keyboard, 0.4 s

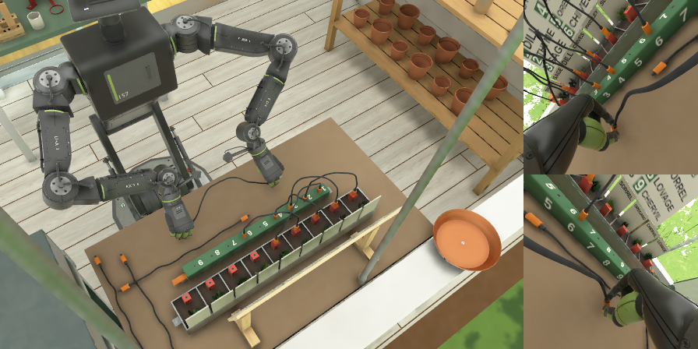R -223 1369 624, -15 98 -12, 56 -2 -83, 2, tips 15 35 124, 16 59 126, 6 45 63, -10 42 57, -22 42 51. L 66 1369 824, 17 98 10, -57 1 82, 2, tips 15 -35 125, 16 -59 127, 6 -45 63, -10 -41 57, -22 -41 51. Base. Camera 2206, 2 85 53, 100 -3 0

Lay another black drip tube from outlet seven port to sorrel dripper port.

R> i1 l1 x2 ring -1 1 -1 L> a1 j1 x2 ring 0 -2 -1 little -1 -2 -2
